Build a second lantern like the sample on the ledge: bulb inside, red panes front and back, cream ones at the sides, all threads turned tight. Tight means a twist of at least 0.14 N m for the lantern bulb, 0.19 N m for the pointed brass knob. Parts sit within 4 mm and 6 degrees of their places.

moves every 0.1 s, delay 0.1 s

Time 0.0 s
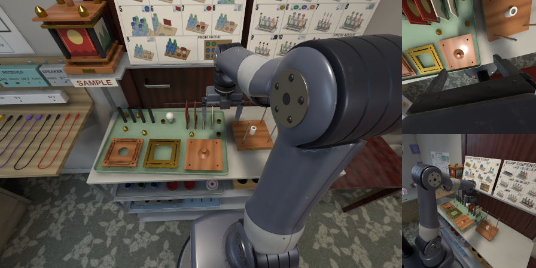C551 R520615363500600500600500505110e533525285

hold
R496492499
R489480498
R481467497
R475459496
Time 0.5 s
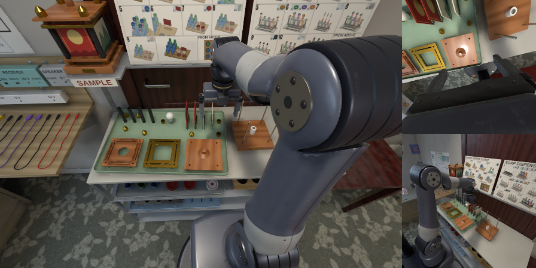C551 R516607362500600500600500505110e533524283

R476460496
R482468497
R489480498
R496492499
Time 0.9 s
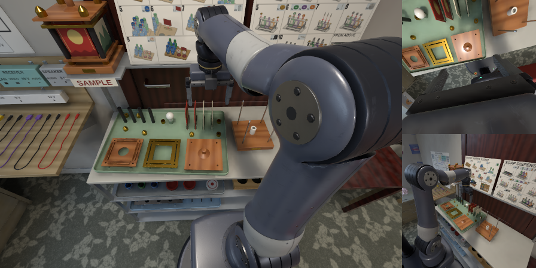C551 R507594361500600500600500505110e532524281

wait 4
R501500499
hold
hold
hold
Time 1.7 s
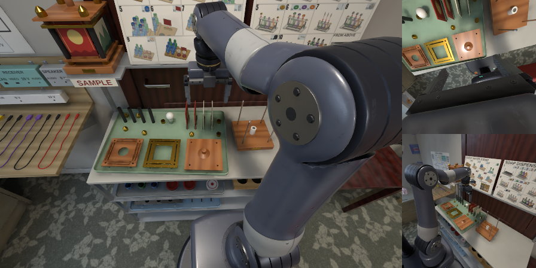C551 R507593361500600500600500505110e532524281

B500503500
B500510500
B500521499
B501532498
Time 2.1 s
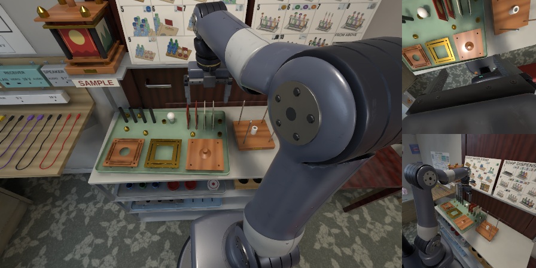C551 R507593361500600500600500505110e531524281

B501541498
B501549498
B501555498
B502561498
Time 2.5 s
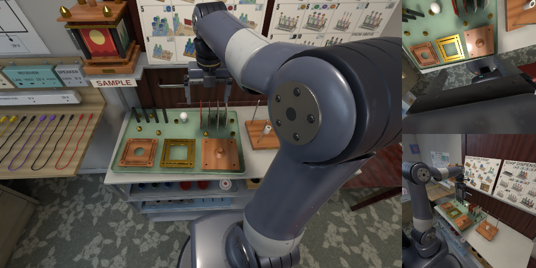C551 R507593361500600500600500505110e532524281

B502565498
B501568497
B501568497
B502566497
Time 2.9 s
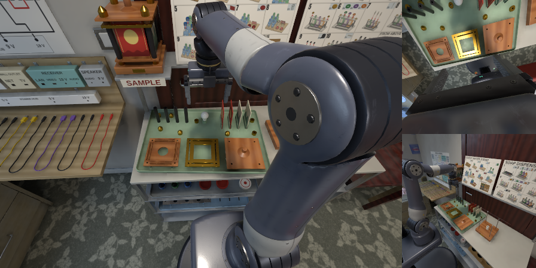C551 R507593361500600500600500505110e532524281

B502564498
B501558498
B501552498
B501544498
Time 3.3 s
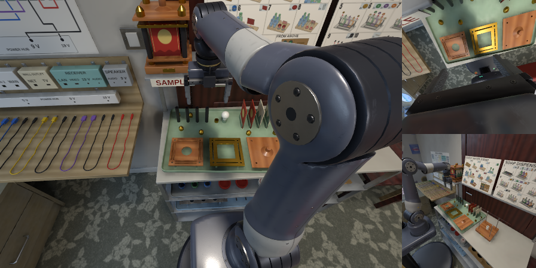C551 R507593361500600500600500505110e532524281

B501536499
B501525499
B500515499
hold
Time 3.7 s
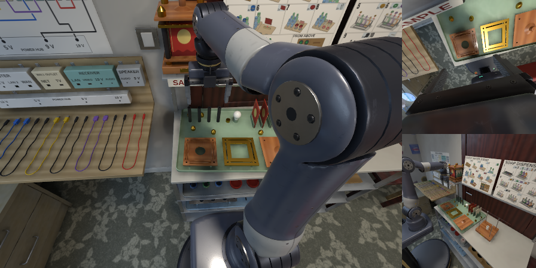C551 R508593361500600500600500505110e533524281

R502499499
hold
hold
hold
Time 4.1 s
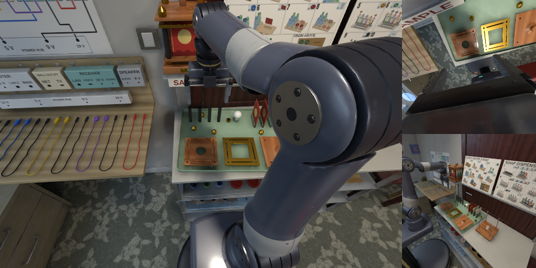C551 R507593361500600500600500505110e532524281

R501501500
R502505500e500506500
R501511499e500512500
R501516499e500518499
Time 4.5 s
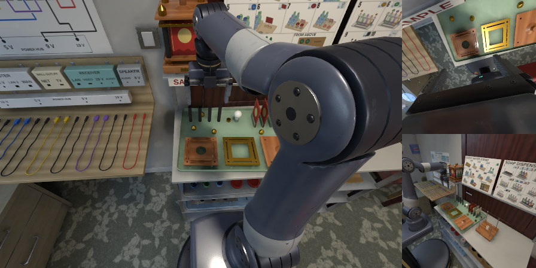C551 R507594361500600500600500505110e532524281

R501520499e500520500
R501525500e500521501
R500526500e500521501
R500523500e500521500
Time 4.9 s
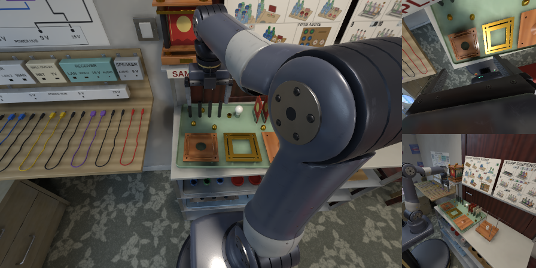C551 R507595361500600499600500505110e532524281

R501519499e500520500
R501518499e500520499
R501519500e500520500
R500521500e500521500
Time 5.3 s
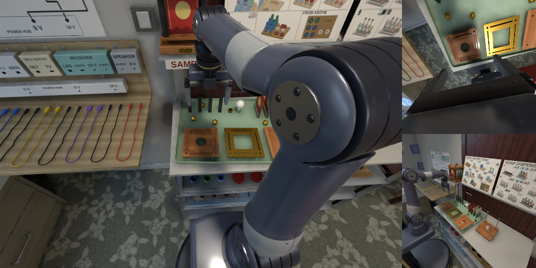C551 R507595361500600500600500505110e532524281

R501520500e500521500
R501520499e500521500
R501520499e500520500
R500520500e500520500
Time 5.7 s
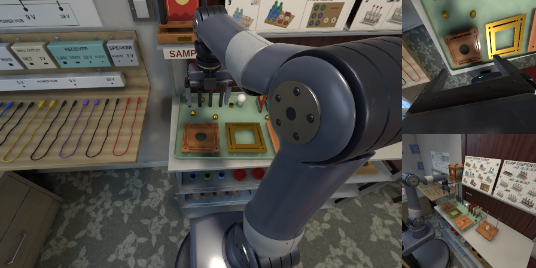C551 R508595361500600500600500505110e532524281

R500519500e500520500
R501520500e500520500
R501519499e500520500
R501518499e500520500
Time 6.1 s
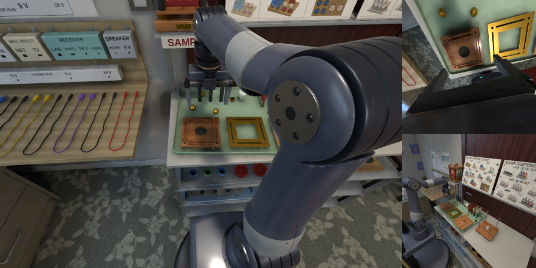C551 R508595361500600500600500505110e532524281

R500518500e500520500
R500520500e500520500
R501520500e500520500
R501518499e500520499
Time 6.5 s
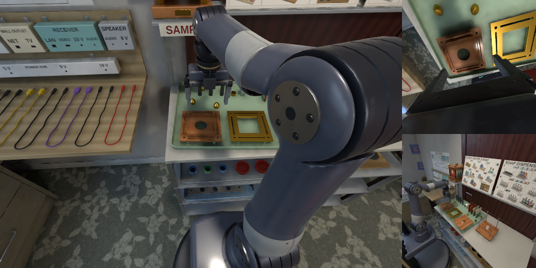C551 R507595361500600500600500505110e532524281

R501514499e500520499
R500509500e500515499
Re500507500
R501501499
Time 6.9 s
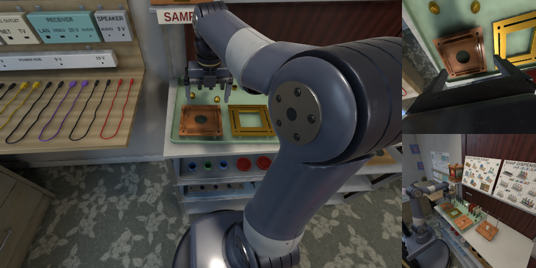C551 R507593361500600500600500505110e532524281

hold
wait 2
R500499500
R500496500e500496500
R501490500e500490500
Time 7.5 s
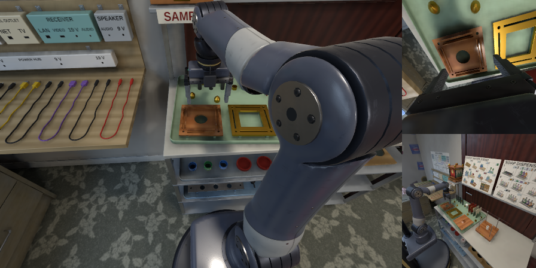C551 R507593361500600500600500505110e532524281

R501485499e500484500
R501481499e500481500
R500476500e500479500
R500473500e500479500
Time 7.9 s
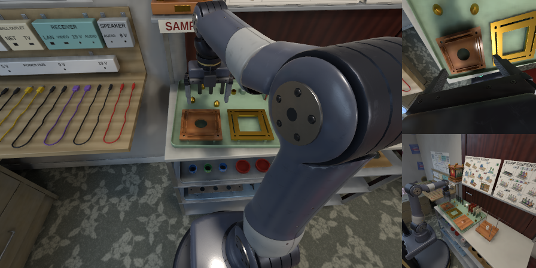C551 R507592361500600500600500505110e532524281

R501476500e500479500
R501479499e500479500
R501480499e500479500
R500479500e500479500
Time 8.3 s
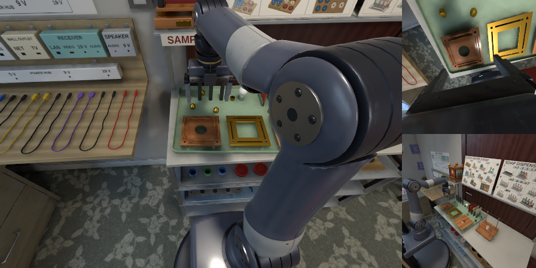C551 R507592361500600500600500505110e532524281

R501479500e500479500
R501479500e500479500
R501478500e500479500
R500480499e500480500
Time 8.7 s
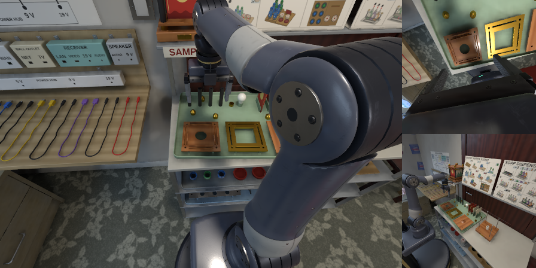C551 R508592361500600500600500505110e532524281

R500480499e500480500
R501480500e500480500
R501480500e500480500
R501480500e500480500
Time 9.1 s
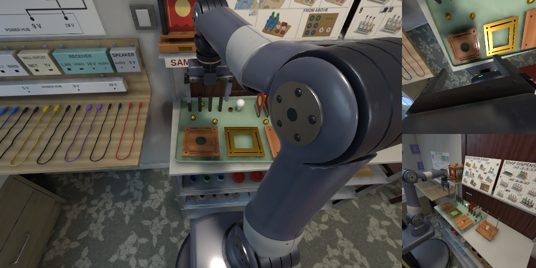C551 R507592361500600500600500505110e532524281

R500479499e500480500
R501479499e500480500
R501480499e500480500
R501480500e500480500
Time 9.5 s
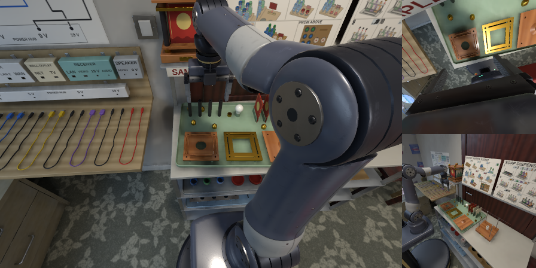C551 R508591361500600500600500505110e532524281

R500481500e500480500
R500485500e500480501
R501490499e500483501
R501495499
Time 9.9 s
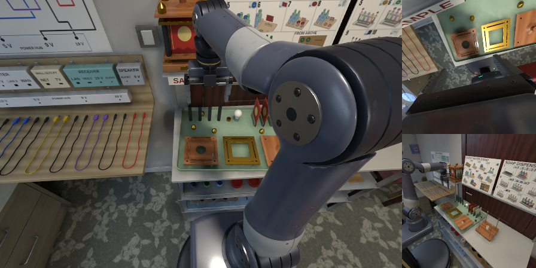C551 R507593361500600500600500505110e532524281

R501498499
hold
hold
hold
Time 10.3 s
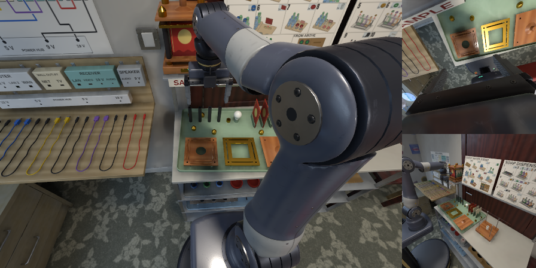C551 R507593361500600500600500505110e532524281

B500498500
B500488500
B499473500
B499458500
B499449500
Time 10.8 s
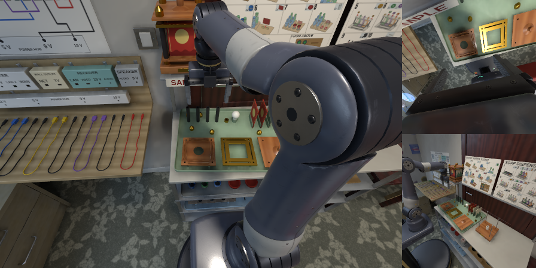C551 R508593361500600500600500505110e536524281

B499444500
B499444500
B499450500
B499459500
